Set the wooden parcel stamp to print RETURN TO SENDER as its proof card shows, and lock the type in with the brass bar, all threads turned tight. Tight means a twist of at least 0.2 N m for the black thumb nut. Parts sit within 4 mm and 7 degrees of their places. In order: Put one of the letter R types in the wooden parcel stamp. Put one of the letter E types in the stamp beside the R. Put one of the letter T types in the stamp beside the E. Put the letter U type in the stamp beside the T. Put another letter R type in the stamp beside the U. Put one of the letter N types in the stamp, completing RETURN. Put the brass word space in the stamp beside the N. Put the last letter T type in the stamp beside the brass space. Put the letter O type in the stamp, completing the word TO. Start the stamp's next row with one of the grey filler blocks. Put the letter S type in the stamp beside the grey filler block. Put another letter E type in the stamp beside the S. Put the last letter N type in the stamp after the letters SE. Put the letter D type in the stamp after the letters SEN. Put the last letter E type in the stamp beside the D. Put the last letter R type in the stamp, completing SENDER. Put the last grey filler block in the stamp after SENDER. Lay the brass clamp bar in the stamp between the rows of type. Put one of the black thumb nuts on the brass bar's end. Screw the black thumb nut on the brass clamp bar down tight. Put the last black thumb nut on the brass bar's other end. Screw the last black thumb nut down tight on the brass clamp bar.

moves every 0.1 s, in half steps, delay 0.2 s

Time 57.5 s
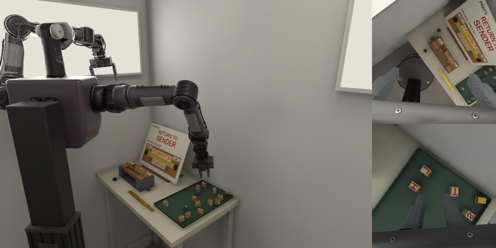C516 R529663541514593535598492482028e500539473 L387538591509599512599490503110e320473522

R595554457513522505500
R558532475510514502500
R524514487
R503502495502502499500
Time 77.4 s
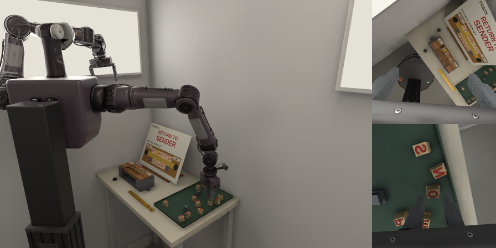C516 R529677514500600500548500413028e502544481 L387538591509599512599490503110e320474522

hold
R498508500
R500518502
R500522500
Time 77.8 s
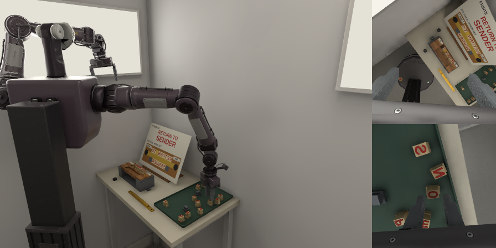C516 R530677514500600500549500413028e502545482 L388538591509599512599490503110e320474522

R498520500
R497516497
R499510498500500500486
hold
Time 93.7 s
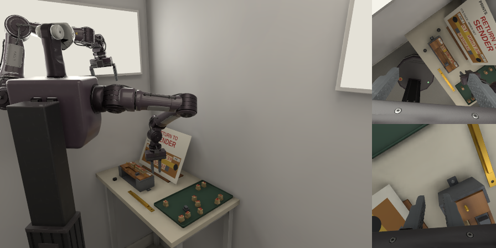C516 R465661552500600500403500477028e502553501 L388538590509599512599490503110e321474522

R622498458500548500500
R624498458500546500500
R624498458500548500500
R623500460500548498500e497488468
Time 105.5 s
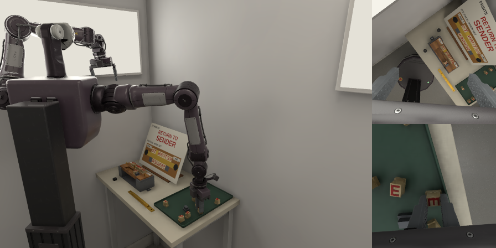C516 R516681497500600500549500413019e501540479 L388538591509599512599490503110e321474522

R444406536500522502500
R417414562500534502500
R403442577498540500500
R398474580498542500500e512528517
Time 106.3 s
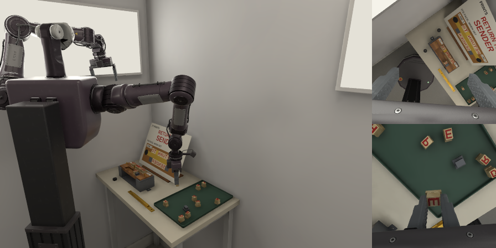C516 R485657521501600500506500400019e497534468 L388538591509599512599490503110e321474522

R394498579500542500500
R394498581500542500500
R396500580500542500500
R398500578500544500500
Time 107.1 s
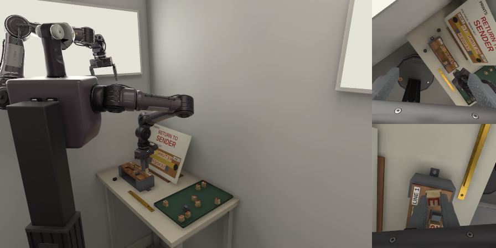C516 R437658560500600500441500419019e494560523 L388538591509599512599490503110e321474522

R433500547500526500500
R463500526500516500500e467502541
R485500509e485494521
Re496496507
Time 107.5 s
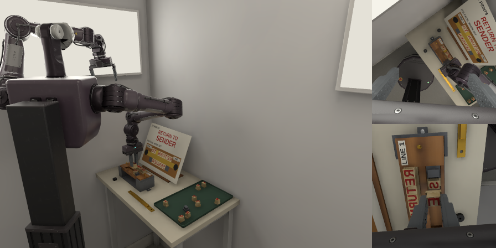C516 R422658571500600500426500432019e484566537 L387538591509599512599490503110e321474521

hold
hold
R496512499502500500500
R498526500
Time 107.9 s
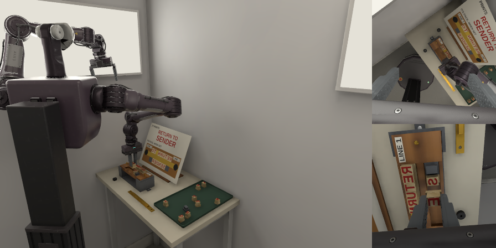C516 R422658571500600500425500434019e483565540 L388538591509599512599490503110e321474521

R499532498
R499530498
R501524496
R501518494
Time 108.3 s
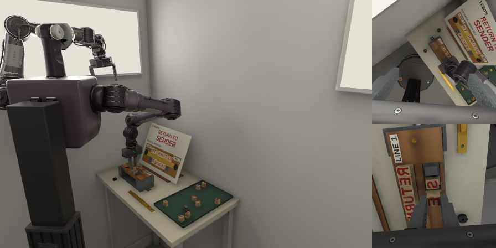C516 R421664572500600500425500434019e482567539 L387538591509599512599490503110e321474521

R501510494
R501506494
R499504496
R499504496
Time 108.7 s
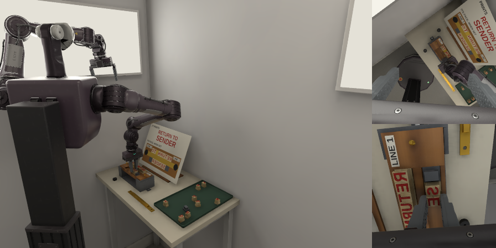C516 R422668571500600501425500434019e482569539 L388538591509599512599490503110e321474521

hold
hold
R499498498
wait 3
R499498498500500500510
R499498498500500500509
hold
hold
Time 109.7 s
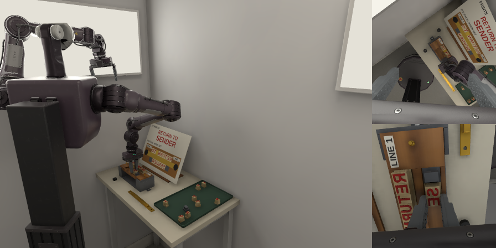C516 R422668571499600501425500434019e482569538 L387538591509599512599490503110e321474521

hold
hold
R498494500
R498482500
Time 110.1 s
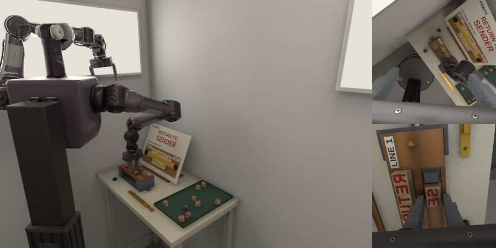C516 R422668571499600501425500434028e482569538 L388538591509599512599490503110e321474521

R503470497500498500500
R522464487502490500500
R549468475500478498500
R585482457500464498500
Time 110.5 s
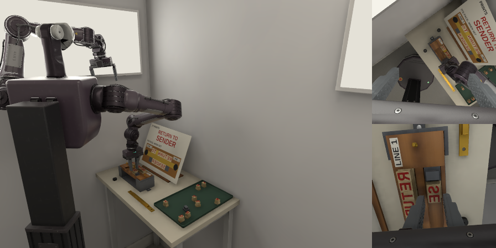C516 R423664571499600501426500433028e483567538 L387538591509599512599490503110e321474521

R610496445500454500500
R620500439500448500500
R620498439500446500500
R618498440500448500500
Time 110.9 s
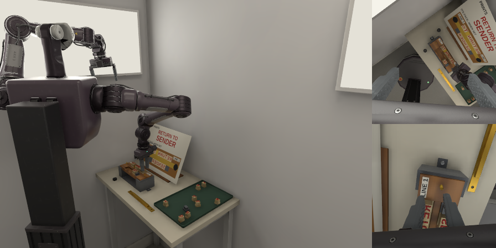C516 R447661559500600501453501412028e498558516 L388538591509599512599490503110e321474521

R618498440500448498500
R620498441500448498500
R622498441499448498500
R622498439500446500500
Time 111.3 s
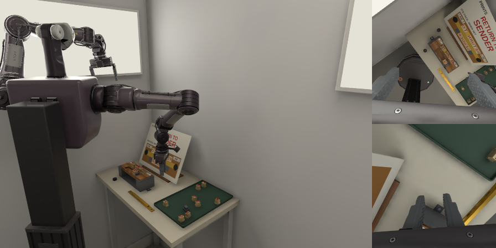C516 R471661548500600501487501401028e502550497 L388538591509599512599490503110e321474522

R622500439500446500500e493474436
R620500439500448498500
R620508441500448498500
R620528441500446500500
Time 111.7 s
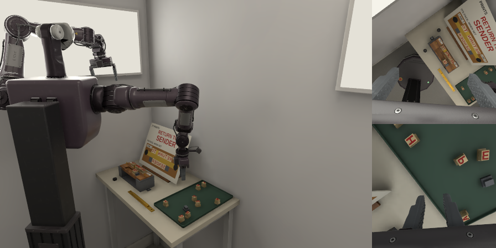C516 R502661533500600501531501405028e501541477 L388538591509599512599490503110e321474522

R619548443500448500500
R617562442500450498500
R601558451500456498500
R566538467500470498500
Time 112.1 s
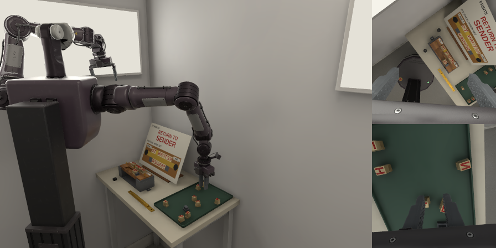C516 R529671520499600500566501424028e502542481 L387538591509599512599490503110e321474522

R533518481500482498500
R509506490
hold
R496498499
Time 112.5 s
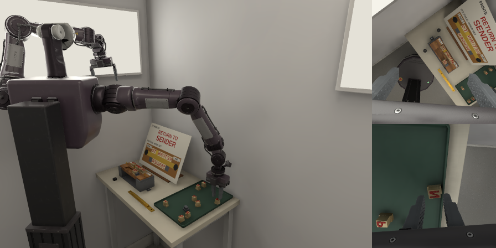C516 R539677515499600500577501436028e502546487 L388538591509599512599490503110e320474522

hold
hold
R500508500
R500516502
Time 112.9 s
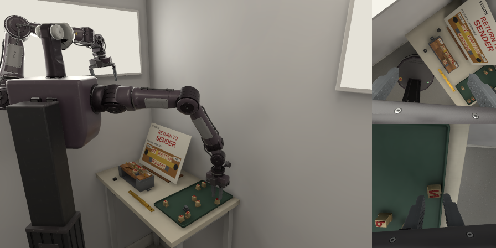C516 R539677515500600500577500436028e502546487 L387538591509599512599490503110e320474522

R498520501
R498520500
R499514498
R499508498500500500486
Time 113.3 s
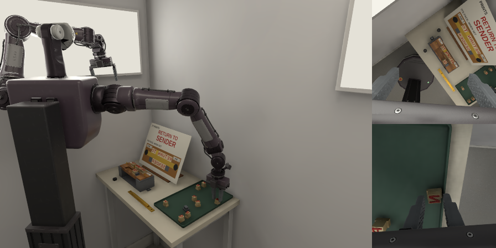C516 R539681516500600500577500436028e502549489 L388538591509599512599490503110e320474522

R499504498
hold
hold
hold
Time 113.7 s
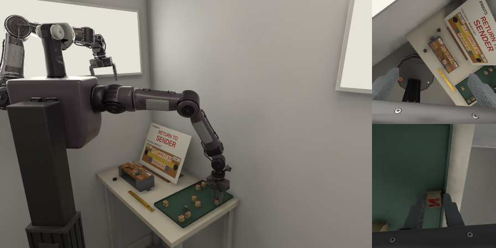C516 R539683516499600500577500436028e502551491 L388538591509599512599490503110e320474522

hold
R498494500500500498491
R498484500
R496470499500502500500
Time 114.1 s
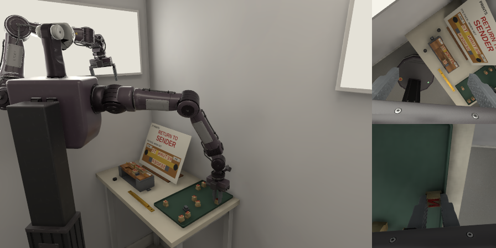C516 R539683516500600500577500436019e502551491 L388538591509599512599490503110e320474522

R485440502500506500500
R471414509500510500500e496458439
R438406526500524502500
R405412543500538502500
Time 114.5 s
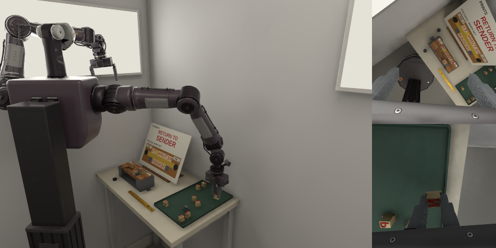C516 R537671517501600500574500432019e502543482 L388538591509599512599490503110e320474522

R389440551500544500500
R381472555500546500500
R381490557500548502500
R381498555500548502500
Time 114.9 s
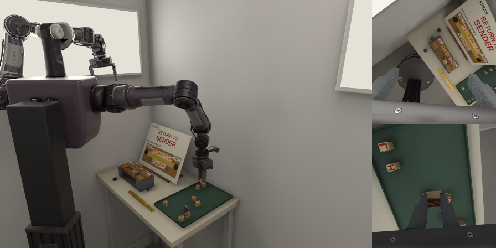C516 R514658528501600501549500413019e500539473 L387538591509599512599490503110e320474522

R381500555500548502500
R381498555500548500500
R379498555500548500500
R379498555500548500500
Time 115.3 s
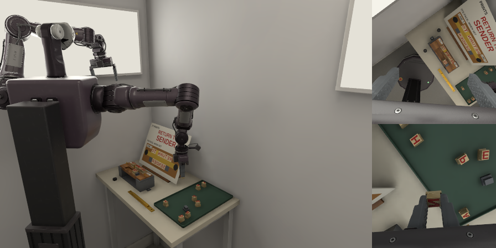C516 R488658541500600500514500401019e502543483 L388538591509599512599490503110e321474522

R381498555500548500500
R383500556500548500500
R384500554500548500500e481536611
R384498554500548500500
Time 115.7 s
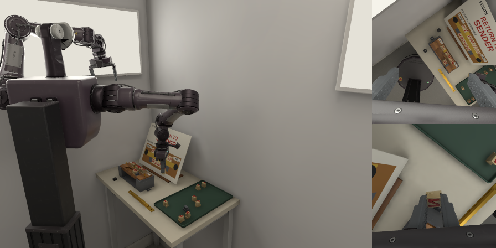C516 R462658554500600500477500403019e501552503 L387538591509599512599490503110e321474522

R383496556502548500500
R382498553500548500500
R384500552500548500500
R393500548502544500500
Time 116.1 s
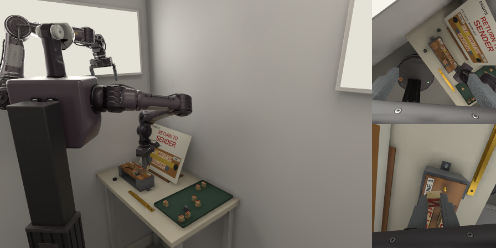C516 R439658565500600500448500415019e495558522 L388538591509599512599490503110e321474522

R424500533502530500500e448516561
R457500516500518500500e468498539
R483500504e485494519
R496498499
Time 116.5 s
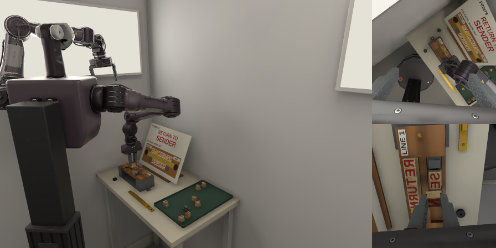C516 R419658574501600500426500433019e480564542 L387538591509599512599490503110e321474521

hold
hold
hold
hold
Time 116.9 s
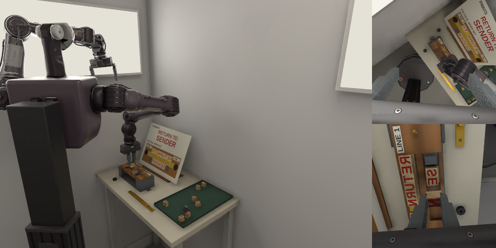C516 R419658574500600500425500434019e480564543 L388538591509599512599490503110e321474521

R498514500
R498528500502500500500
R499532498
R499530498
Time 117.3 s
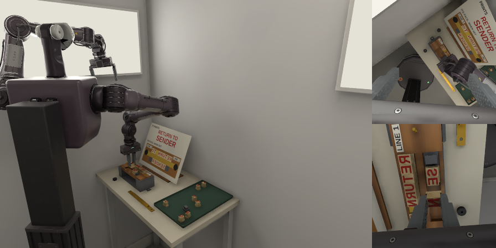C516 R419660575500600500425500434019e480565543 L387538591509599512599490503110e321474521

R501524496
R501518494
R501510494
R499506494
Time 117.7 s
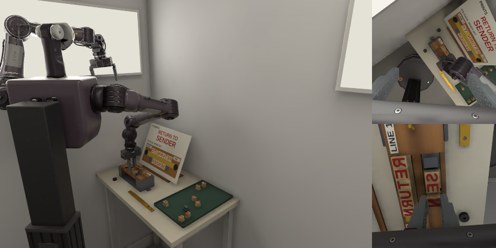C516 R419667575500600501425500434019e479568543 L388538591509599512599490503110e321474521

R499504494
R499504496
hold
hold
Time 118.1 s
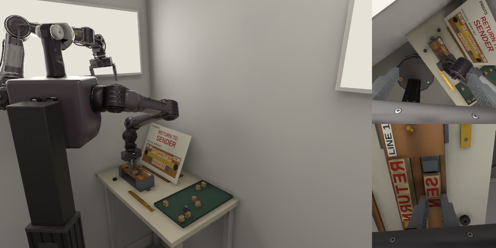C516 R420668574500600501425501434019e479569542 L388538591509599512599490503110e321474521

R499498498
hold
hold
hold
R498498500500500500510
R498498500500500500509
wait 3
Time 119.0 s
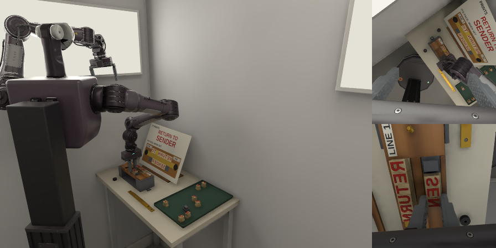C516 R420668574500600501425500434022e479569542 L388538591509599512599490503110e321474521

hold
R497494497
R497484497
R501474494
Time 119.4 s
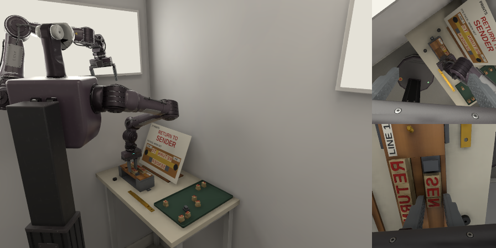C516 R420668574500600501425500434028e479568542 L388538591509599512599490503110e321474521

R512466484
R527466465
R551480436500502500500
R569494412500504500500
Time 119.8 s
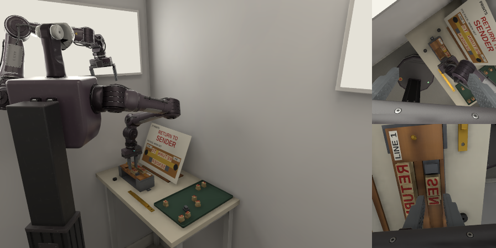C516 R422662572500600501425500434028e482566540 L387538591509599512599490503110e321474521

R576498401
R578500400500502500500
R578500400
R578498402500502500500
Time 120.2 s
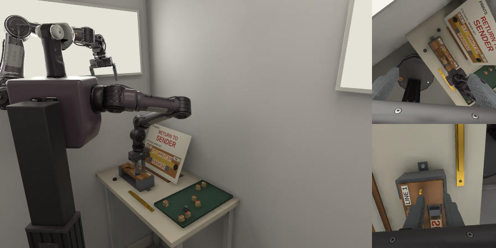C516 R440661550500600501424500435028e498559516 L388538591509599512599490503110e321474521

R578498402498504500500
R578500400
R578500400500502500500
R578500400500502500500e478432388
